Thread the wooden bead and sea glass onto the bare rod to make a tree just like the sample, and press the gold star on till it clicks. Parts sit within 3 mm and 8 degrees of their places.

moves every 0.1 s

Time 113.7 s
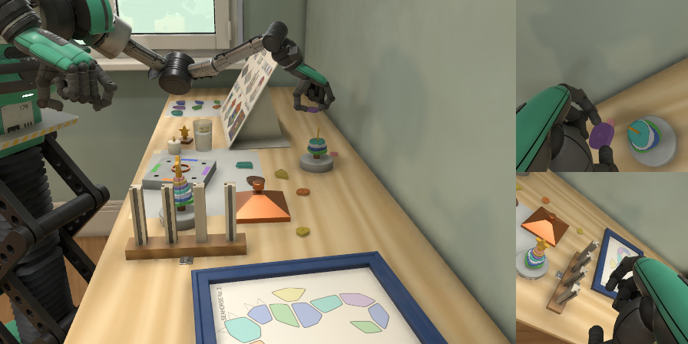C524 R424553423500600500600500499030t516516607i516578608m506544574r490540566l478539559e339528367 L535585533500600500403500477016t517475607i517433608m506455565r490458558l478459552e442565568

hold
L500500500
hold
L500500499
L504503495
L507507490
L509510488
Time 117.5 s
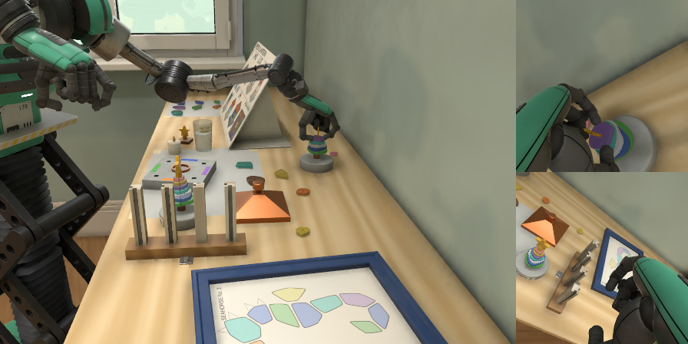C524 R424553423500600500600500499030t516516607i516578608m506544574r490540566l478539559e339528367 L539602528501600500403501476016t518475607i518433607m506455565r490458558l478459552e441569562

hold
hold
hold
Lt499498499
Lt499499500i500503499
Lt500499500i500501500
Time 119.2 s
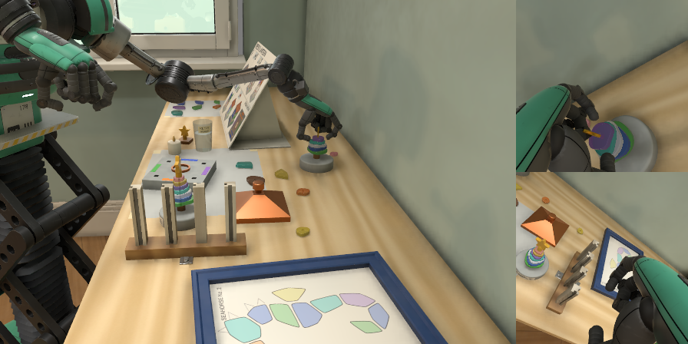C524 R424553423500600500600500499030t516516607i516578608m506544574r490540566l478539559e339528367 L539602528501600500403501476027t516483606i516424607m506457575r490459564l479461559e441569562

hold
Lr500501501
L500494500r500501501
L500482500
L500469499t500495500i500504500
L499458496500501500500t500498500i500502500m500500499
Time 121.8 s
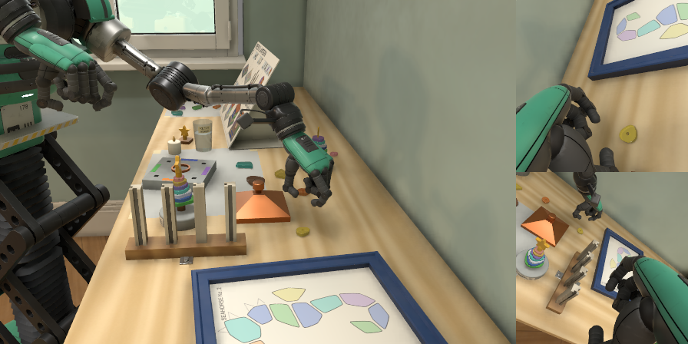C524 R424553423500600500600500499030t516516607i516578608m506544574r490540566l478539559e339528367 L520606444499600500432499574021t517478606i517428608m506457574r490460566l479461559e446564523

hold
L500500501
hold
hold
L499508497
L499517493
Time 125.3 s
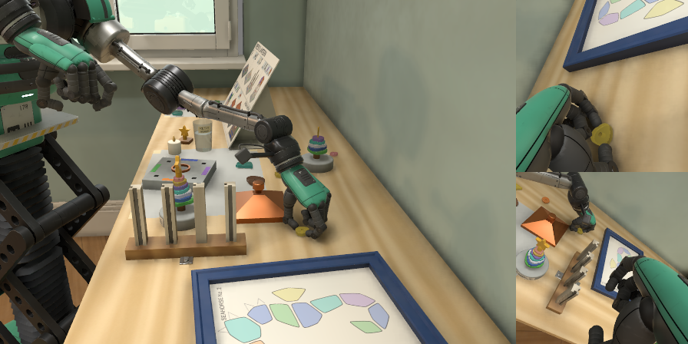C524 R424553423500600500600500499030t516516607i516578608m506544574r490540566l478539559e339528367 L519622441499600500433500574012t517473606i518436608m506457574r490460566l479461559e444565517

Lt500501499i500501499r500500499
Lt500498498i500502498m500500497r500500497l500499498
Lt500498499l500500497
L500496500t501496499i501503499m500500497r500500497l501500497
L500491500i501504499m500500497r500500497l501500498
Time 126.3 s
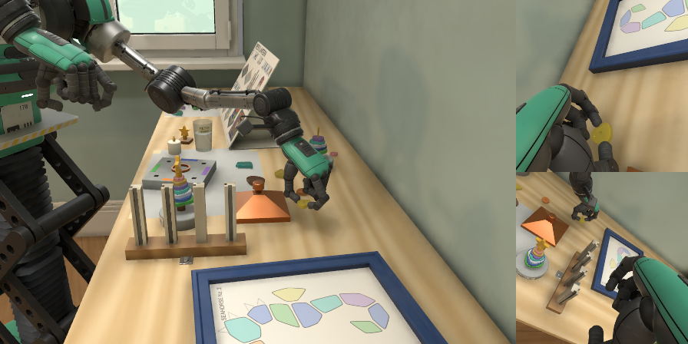C524 R424553423500600500600500499030t516516607i516578608m506544574r490540566l478539559e339528367 L521607448500600500427500568010t518471606i518435608m506457566r491460559l479461553e445566524

L508481551500483500500
L509485554500482501500
L509486554500482501500t499499499r499498499l500499499
L509487555501482500500
L509487555501482500500
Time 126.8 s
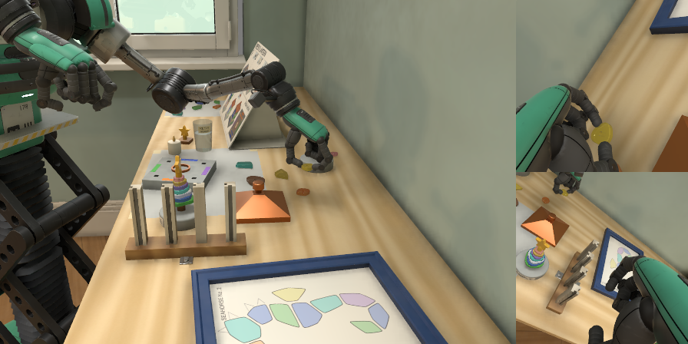C524 R424553423500600500600500499030t516516607i516578608m506544574r490540566l478539559e339528367 L525599476500600500409501541011t518471606i518435608m506456565r490458557l478459552e443571542

L509486555501482501500
L509486555501482501500
L509487555501482500500
L509486555500482500500
L509486555500482500500
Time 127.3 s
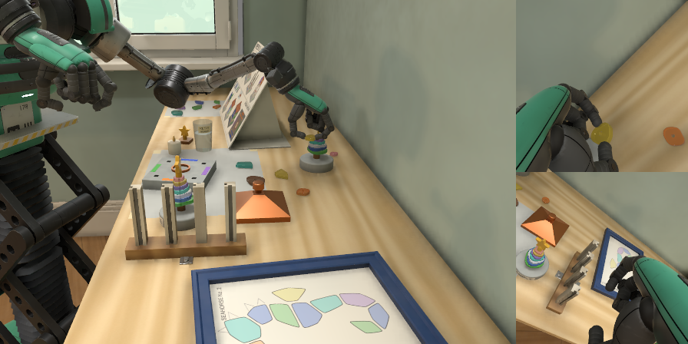C524 R424553423500600500600500499030t516516607i516578608m506544574r490540566l478539559e339528367 L530592505500600499400500510011t518471606i518435608m506456565r490458557l478459552e441571555

L509486554501483500500e499493522
L508487552501483500500e500492520
L508487550500484500500
L506489541500486500500
L504492530501490501500
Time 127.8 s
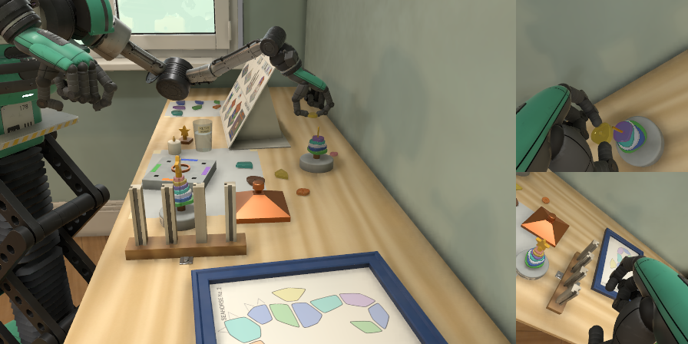C524 R424553423500600500600500499030t516516607i516578608m506544574r490540566l478539559e339528367 L534586530500600499402500482011t518471606i518435608m506456565r490458557l478459552e440568565

L503496516501494501500
L502498507
hold
hold
L505506493
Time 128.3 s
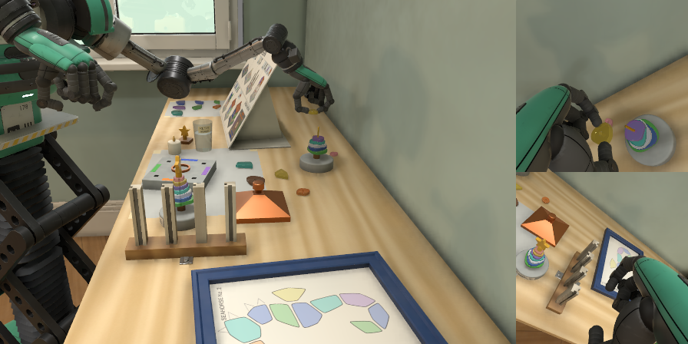C524 R424553423500600500600500499030t516516607i516578608m506544574r490540566l478539559e339528367 L535585533500600500402500478011t518471606i518435608m506456565r490458557l478459552e441567566

L510512486500500499500
L510515487
L506514492
L502509497
hold
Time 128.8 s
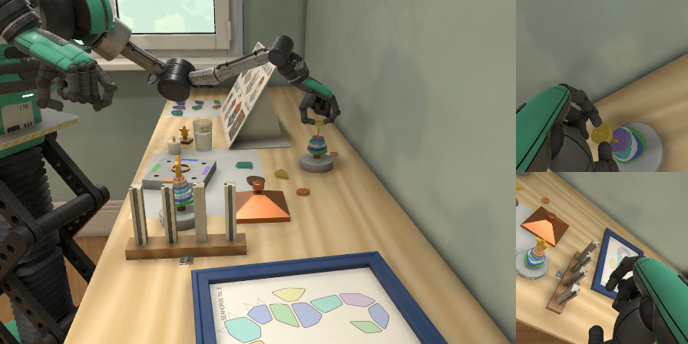C524 R424553423500600500600500499030t516516607i516578608m506544574r490540566l478539559e339528367 L539592528500600500402500478011t518471606i518435608m506456565r490458557l478459552e442568561

hold
hold
hold
L500502500
L500504501
L500505501
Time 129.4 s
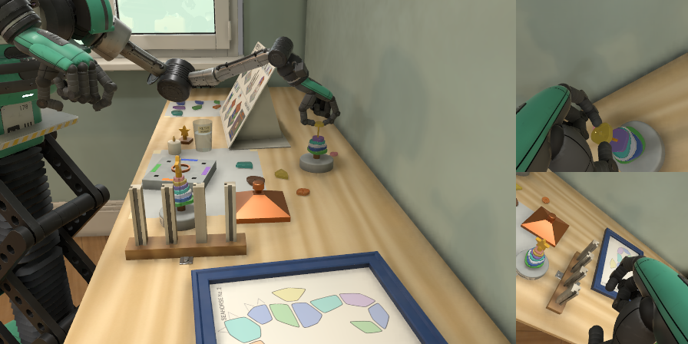C524 R424553423500600500600500499030t516516607i516578608m506544574r490540566l478539559e339528367 L539593528500600500402500478011t518471606i518435608m506456565r490458557l478459552e442568561

L500505500
L500505499
L499505500
L499505500
L500505500
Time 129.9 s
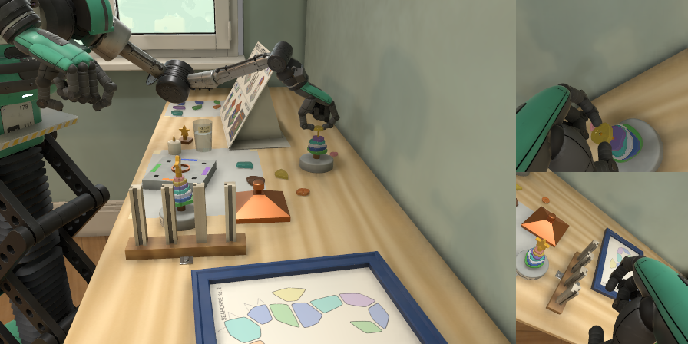C524 R424553423500600500600500499030t516516607i516578608m506544574r490540566l478539559e339528367 L539595528500600500402500478011t518471606i518435608m506456565r490458557l478459552e441569561

L500505500
L500505500
L500506500
L500506500
L500505500
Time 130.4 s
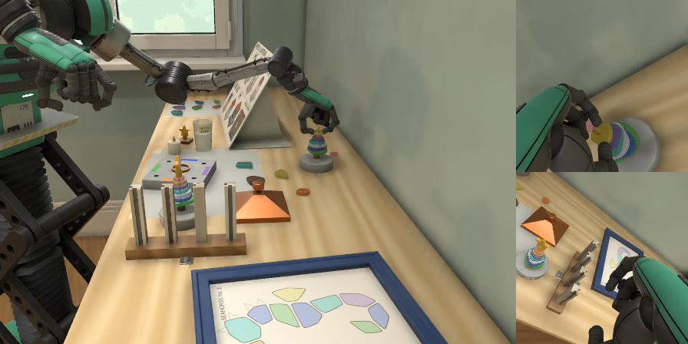C524 R424553423500600500600500499030t516516607i516578608m506544574r490540566l478539559e339528367 L539598528500600500402500478011t518471606i518435608m506456565r490458557l478459552e440570561

L500505500
L500505500
L500505500
L500505500
L500506500
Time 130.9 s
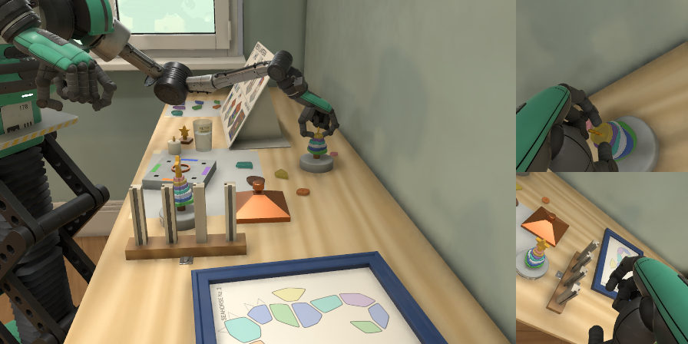C524 R424552423500600500600500499030t516516607i516578608m506544574r490540566l478539559e339528367 L539600528501600500402501478011t518471606i518435607m506456565r490458557l478459552e440571561

L500500500
hold
hold
hold
hold
hold
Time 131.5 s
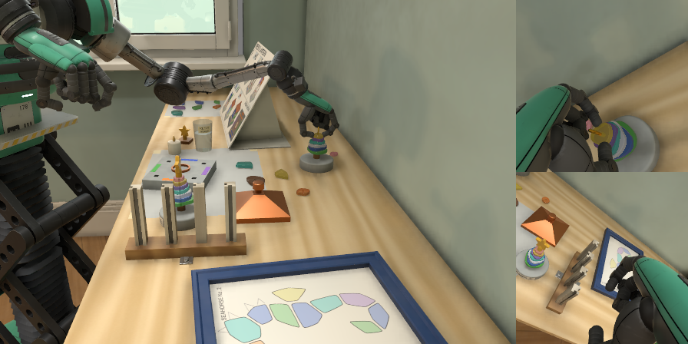C524 R424553423500600500600500499030t516516607i516578608m506544574r490540566l478539559e339528367 L539600528501600500402500478011t518471606i518435607m506456565r490458557l478459552e440571561

Lt500499500
Li500501500
Lt500501500i500499500
Lt500502500
Lt500503500i500498500
Lt500503500i500497500
Lt499506500i499493500m500500502r500501501l500500501
Li498491500m500501505r500500502
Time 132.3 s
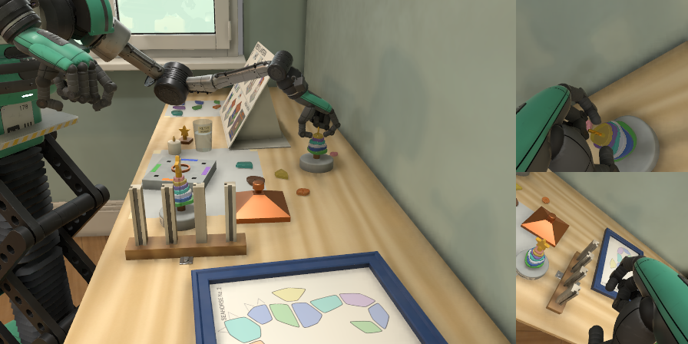C524 R424553423500600500600500499030t516516607i516578608m506544574r490540566l478539559e339528367 L539601528500600500402500478020t517478606i517430607m506456566r490458558l478459553e440571561

Lm500500506r500503504l501503503
Li499498500m500500506r500501506l501503504
Lm500500504
Li500501500m500500503r500499503
Lr500500502l500500502
Lm500500501r500500502
hold
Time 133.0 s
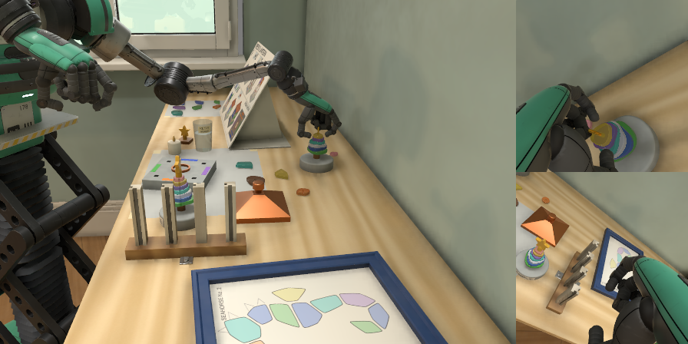C524 R424553423500600500600500499030t516516607i516578608m506544574r490540566l478539559e339528367 L539601528500600500402500478023t517480606i516426607m506456574r490460565l479462558e440571561

L499497500r500500501l500499501
L499487500
L500474501t500498500i500502500
L502461504
L505457509500499501500t500496499i500503499m500500497r500500497l501499498
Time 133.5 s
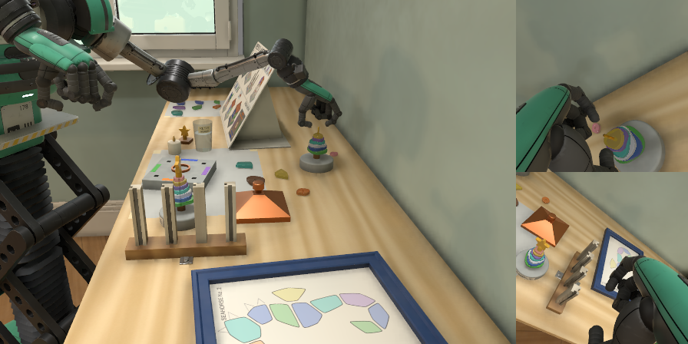C524 R424553423500600500600500499030t516516607i516578608m506544574r490540566l478539559e339528367 L539591529501600500402501478021t517478606i517427607m506456574r490460566l478461559e442568561

L514470524500495501500t500500501i500501500m500500501r500501500l501500500
L522491538500492500500t500498500i500502500m500500499r500500499l501500500
L523515540500490500500t500501500i500500501m500500501r500500501l500500502
L519531534500489500500t500501500m500500501l500500501
L514541524500489500500r500500501
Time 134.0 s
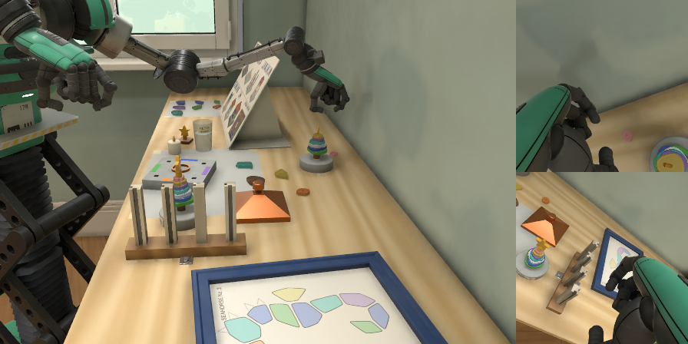C524 R424553423500600500600500499030t516516607i516578608m506544574r490540566l478539559e339528367 L548590545499600500406499465019t517477606i517429608m506456574r490460566l479461559e447562561

L509543516501490499500
L505537509501493499500
L502527505501495499500
L501514502
L500505501500499500500
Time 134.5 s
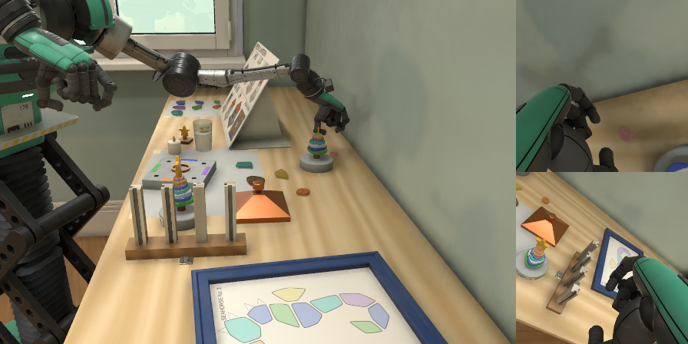C524 R424553423500600500600500499030t516516607i516578608m506544574r490540566l478539559e339528367 L551606550500600500411500454020t517478606i517429608m506456574r490460566l479461560e446564558

hold
hold
L504508499500502500500
L508517499500503500500
L509524499500503500500
